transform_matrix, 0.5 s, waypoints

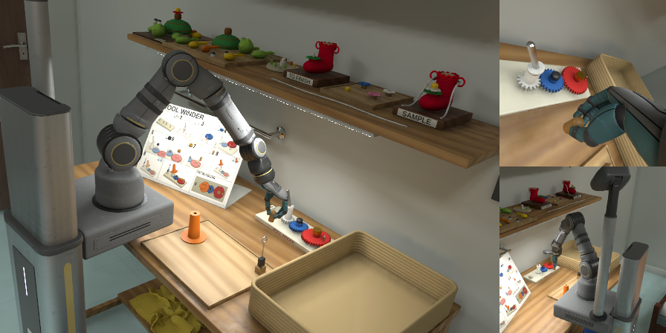R 426 -263 106, -5 11 -99, 44 -89 -12, 10, tips 13 28 104, 20 52 105, 5 50 104. Base. Camera -587 -1003 811, 70 59 -41, 67 -73 10
matrix: 0.898 0.437 -0.054 0.426 0.441 -0.891 0.107 -0.263 -0.001 -0.120 -0.993 0.106; gripper: 0.010; thumb: 0.013 0.028 0.104; index: 0.020 0.052 0.105; middle: 0.005 0.050 0.104
base: 0.000 0.000 0.000

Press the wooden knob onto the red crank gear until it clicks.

matrix: 0.577 0.816 -0.033 0.498 0.817 -0.577 0.030 -0.364 0.005 -0.044 -0.999 0.121; gripper: 0.000; thumb: 0.015 0.040 0.099; index: 0.018 0.044 0.103; middle: 0.005 0.046 0.103
